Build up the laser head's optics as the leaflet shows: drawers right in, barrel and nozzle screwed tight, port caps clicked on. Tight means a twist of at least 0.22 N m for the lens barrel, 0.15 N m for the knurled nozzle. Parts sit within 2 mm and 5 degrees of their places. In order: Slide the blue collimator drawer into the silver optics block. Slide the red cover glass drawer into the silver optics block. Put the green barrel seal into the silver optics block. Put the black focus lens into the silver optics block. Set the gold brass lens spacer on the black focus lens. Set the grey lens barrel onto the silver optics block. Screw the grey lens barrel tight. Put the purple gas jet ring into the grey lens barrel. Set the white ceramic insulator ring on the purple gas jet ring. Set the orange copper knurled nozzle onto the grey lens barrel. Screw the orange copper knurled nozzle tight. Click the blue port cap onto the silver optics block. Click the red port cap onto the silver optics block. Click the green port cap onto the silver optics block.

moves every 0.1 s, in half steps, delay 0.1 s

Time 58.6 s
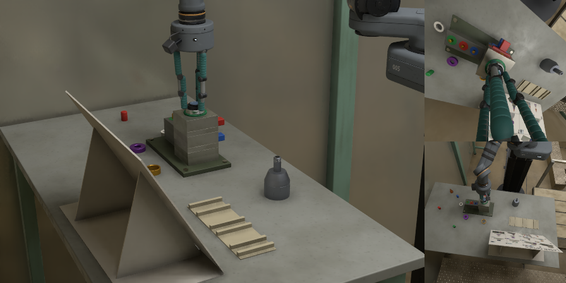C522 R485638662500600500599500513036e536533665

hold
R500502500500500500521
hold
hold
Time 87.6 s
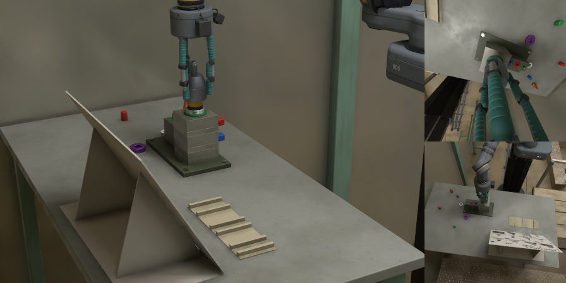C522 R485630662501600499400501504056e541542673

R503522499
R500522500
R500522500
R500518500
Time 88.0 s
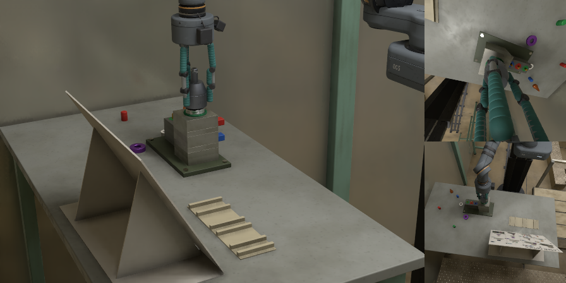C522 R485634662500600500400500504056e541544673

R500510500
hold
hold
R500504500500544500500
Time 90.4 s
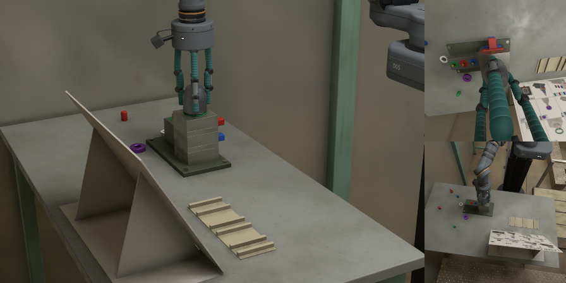C522 R485637662500600500585500447056e542552674

R500504500500602500500
R500504500500604500500e503516502
R500504500500596500500
R500504500500558500500
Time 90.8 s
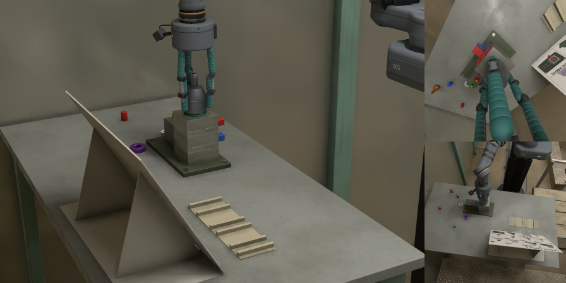C522 R485637662500600500523500403056e543554674

hold
hold
hold
R500504500500500500512
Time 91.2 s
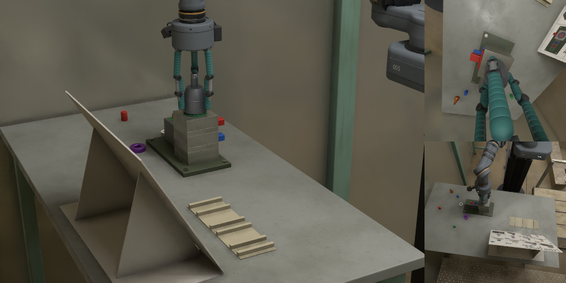C522 R485637662499600500498500400056e543554675

hold
hold
hold
hold
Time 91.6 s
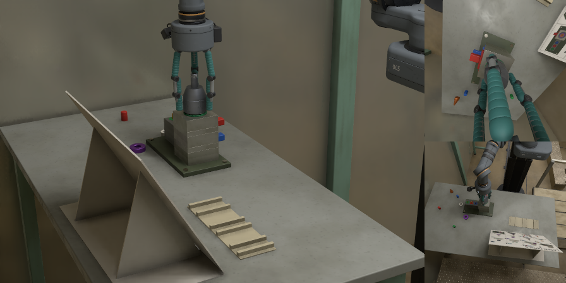C522 R485638662500600500497500400068e543555675

hold
R500500500500476500500
R500500500500434500500
R500500500500406500500
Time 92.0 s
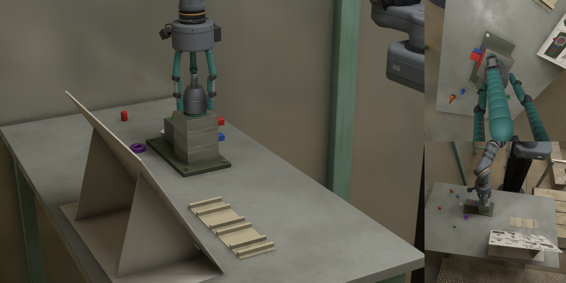C522 R485637662500600500512500401068e543554675

R500500500500398500500e498494499
R500500500500396500500
R500500500500396500500
R500500500500394500500
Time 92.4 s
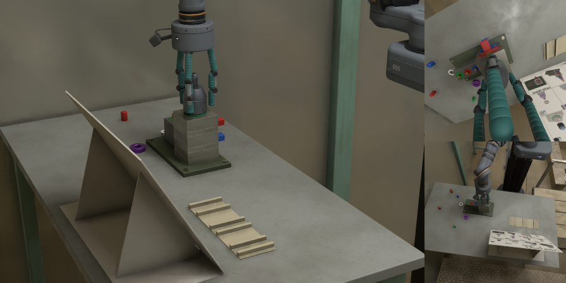C522 R485638662500600500579500438068e542552674

R500500500498396499500
R499498502500396500500e500494500
R500500500499396502500
R500500500500398500500
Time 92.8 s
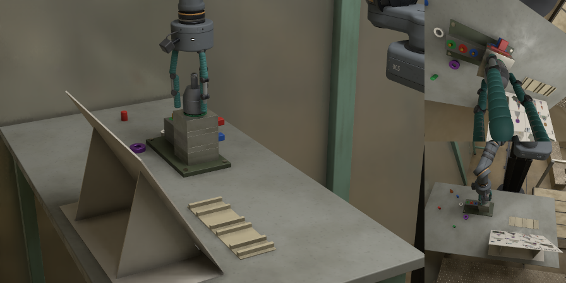C522 R485637662500600500600500504068e542550674

R500500500500396500500
R498500499500396500500e497496498
R500500500500398500500
R500500500500396500500
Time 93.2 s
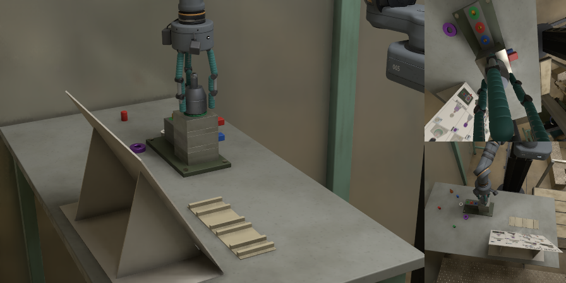C522 R485637662500600500559500580068e541548674

R500500500498396499500
R500500500498396499500e499498502
R500500500500398500500
R502500501500398500500
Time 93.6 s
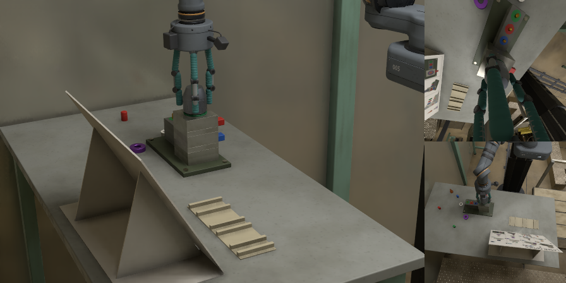C522 R485637662500600499484501599068e541547673

R500500500500396500500
R500500500500396500500e498500499
R500500500500396500500
R500500500500396500500
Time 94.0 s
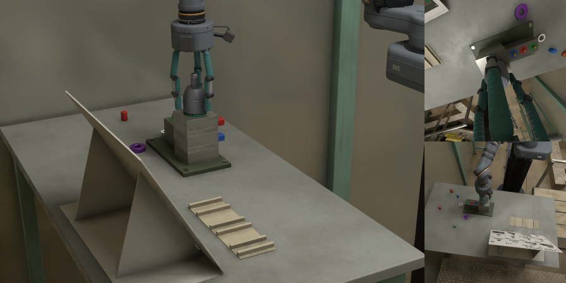C522 R485637662500600500425500566068e541546673

R500500500500396500500
R500500500500396500500
R500500500500396500500e500502500
R500500500500398500500
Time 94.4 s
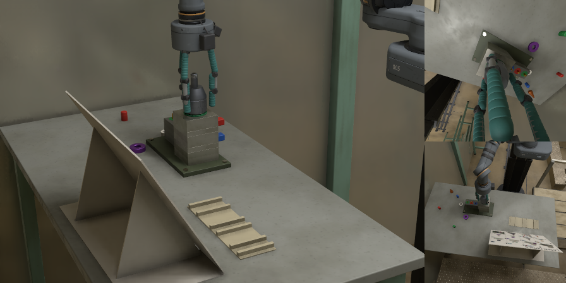C522 R485637662500600500400500491068e540544673

R500500500500396500500
R500500500500398500500
R500500500500398500500
R500500500500420500500
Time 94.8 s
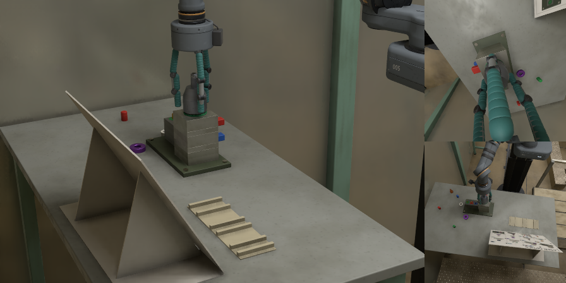C522 R485637662500600500445500417068e540544672

R500500500500462500500
hold
hold
R500500500500504500460
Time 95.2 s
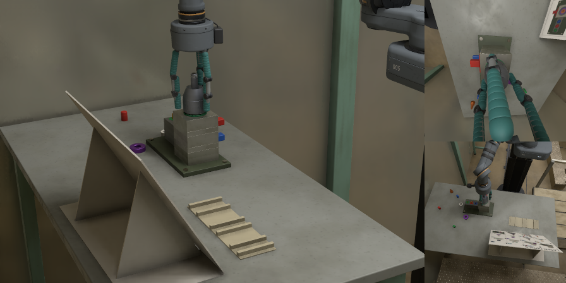C522 R485637662500600500469500405068e540543672

R500500500500508500460
R500500500500508500460
R500500500500514500460e503504502
R500500500500550500490
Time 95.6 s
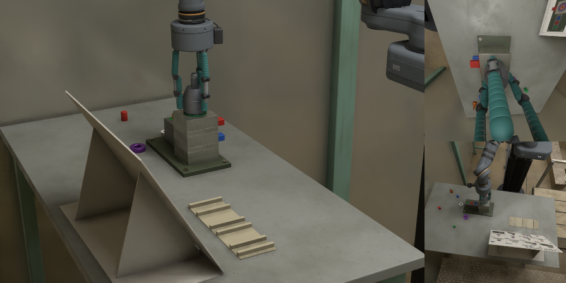C522 R485637662500600500465500406057e540543672

R500500500500588500490
R500500500500606500490e501508503
R500500500500608500500
R500500500500608500500
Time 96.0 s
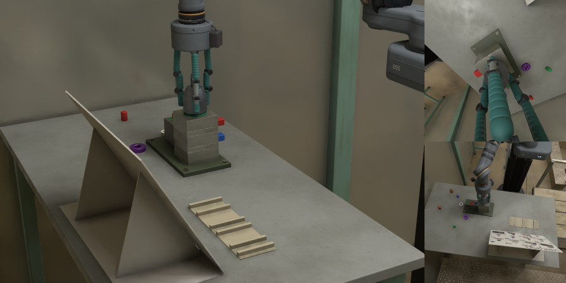C522 R485637662500600500414500449056e540544673

R501500498500606500500
R501500498500606500500e502504501
R500500500500608500500
R500500500501608498500
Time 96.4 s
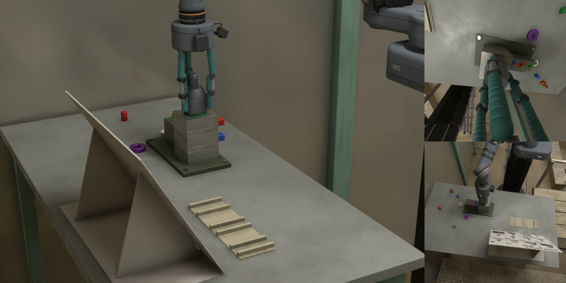C522 R485638662500600500404500528056e541545673

R500500500501606498500e502508501
R500500500500608500500
R500500500500608500500
R500500500500606500500
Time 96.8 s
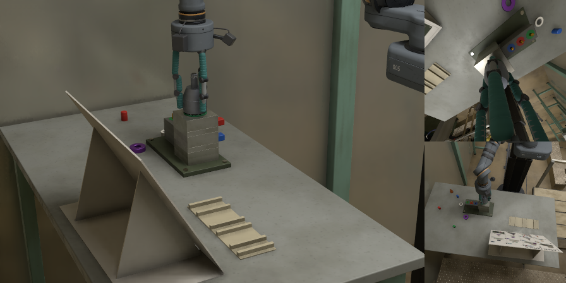C522 R485638662500600500455500589056e541546673

R500500500501606498500e502508501
R500500500501608498500
R500500500501606498500
R500500500501608498500e502510501
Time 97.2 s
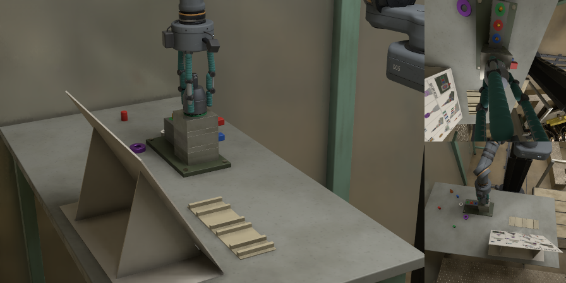C522 R485638662499600500535501594056e541547673

R500500500501608498500
R500500500501606498500
R500500500501608498500
R500500500501608498500e500510500
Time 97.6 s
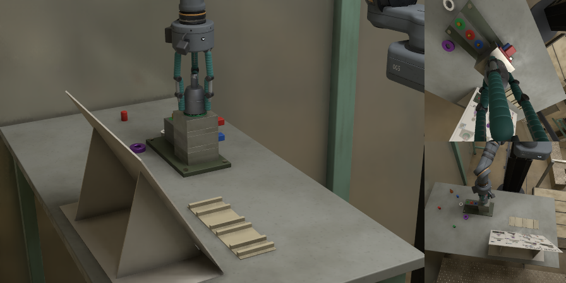C522 R485638662499600500592501538056e542549674

R500500500499608497500
R500500500499608497500
R500500500499606497500e501512503
R500500500498606499500
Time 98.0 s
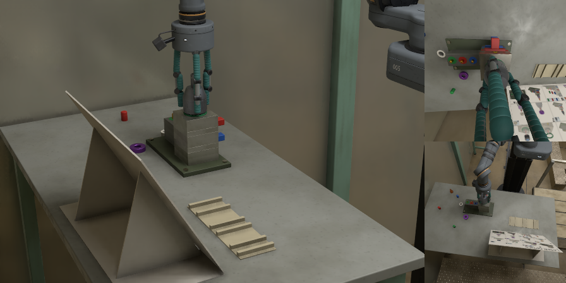C522 R485638662499600500591501458056e542551674

R500500500498608499500
R500500500498608499500
R500500500498598499500e498516503
R500500500498560499500
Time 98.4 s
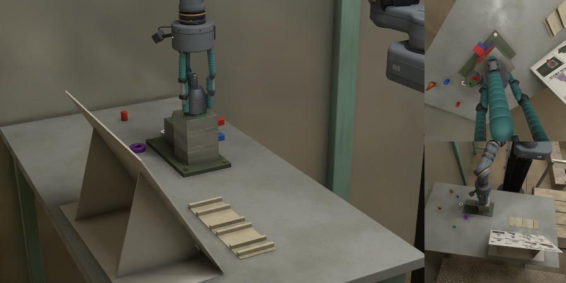C522 R485638662499600500531500405056e542553674

hold
R500500500498504499500
hold
hold
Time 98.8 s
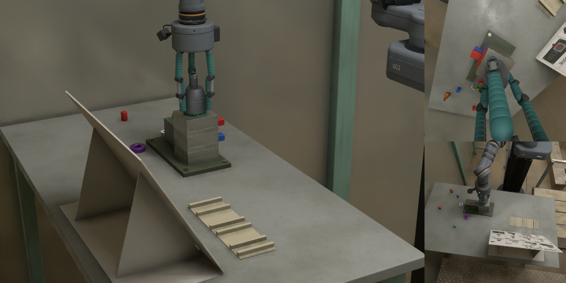C522 R485638662499600500514500401056e543554674

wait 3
R502500501
hold
hold
R502500501500500500512
hold
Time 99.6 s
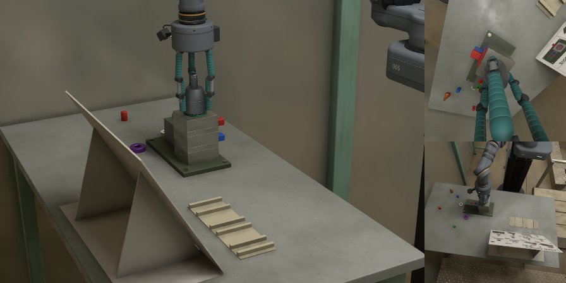C522 R485638662500600500514500401056e543554675

hold
hold
hold
hold
R500500500500474500500
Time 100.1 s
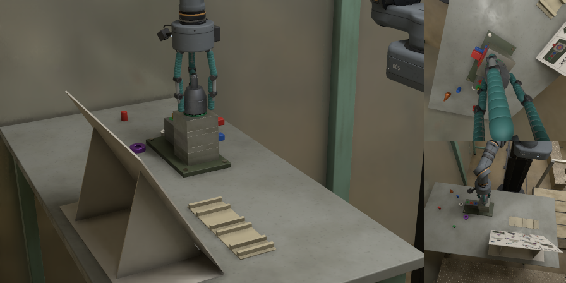C522 R486638662500600500514500401068e543554675

R500500500500430500500
R500500500500402500500
R501500498500392500500
R500500500500392500500e497492498
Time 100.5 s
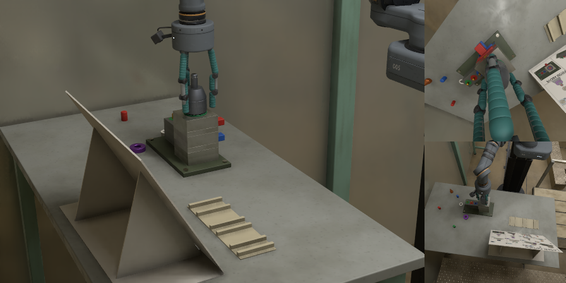C522 R486638662500600500556500417068e542553674

R500500500500392500500
R500500500500392500500
R500498500498392499500e497496501
R500500500498392499500
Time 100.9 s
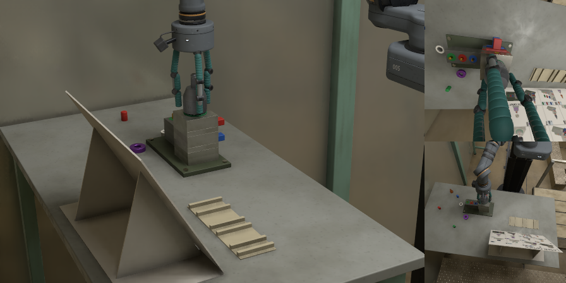C522 R486638662500600500599500486068e542550674

R500502500500392500500
R500500500499392502500
R500498500499392502500
R500498500500392500500e497498498
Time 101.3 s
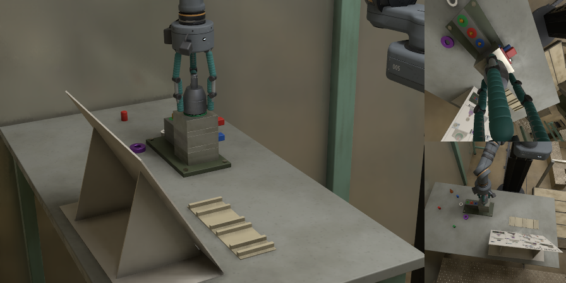C522 R485638662500600500584500555068e542549674

R500500500500392500500
R500502500500392500500
R500500500500392500500
R500500500500392500500
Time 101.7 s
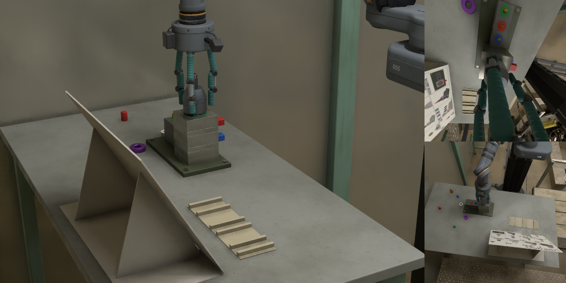C522 R486638662500600500505500600068e541547674

R500500500500392500500e498498499
R500500500500392500500
R500500500500392500500
R500500500500392500500
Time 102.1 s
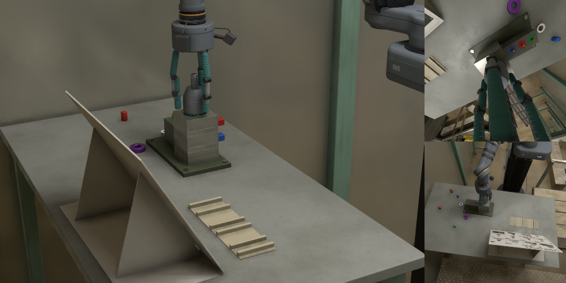C522 R485638662499600499430500571068e541546673

R500500500500392500500e500500500
R500500500500392500500
R500500500500392500500
R500500500500392500500
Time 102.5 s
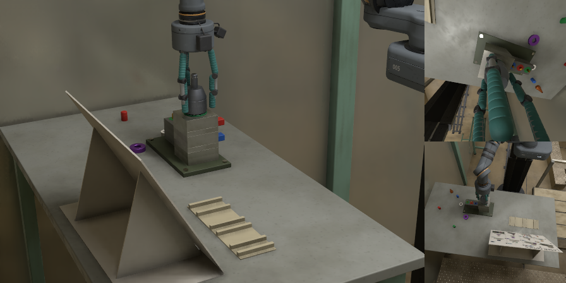C522 R485638662500600499400500496068e541545673

R500500500500392500500
R500500500500392500500e498502499
R500500500500392500500
R500500500500418500500
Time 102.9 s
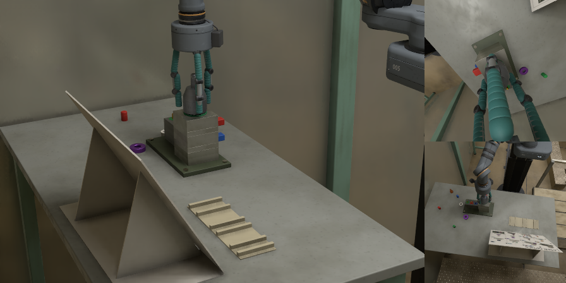C522 R485638662500600499436500423068e540544673

R500500500500462500500
R500500500500492500500
hold
hold
